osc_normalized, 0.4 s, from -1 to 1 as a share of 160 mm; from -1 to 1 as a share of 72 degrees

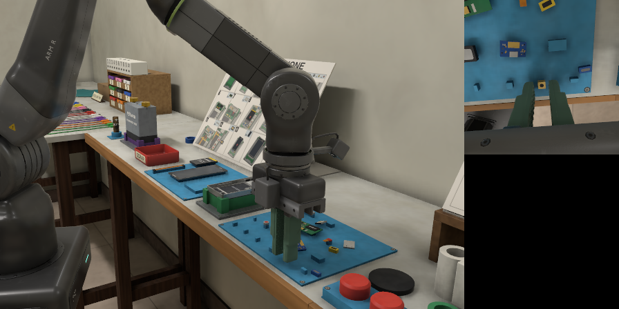R 504 -194 22, 0 0 -100, 39 -92 0, 16. Camera 340 -779 333, 14 95 -27, 99 -14 0

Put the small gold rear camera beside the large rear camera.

[0.000, 0.000, 0.000, 0.000, 0.000, 0.000, 0.87]
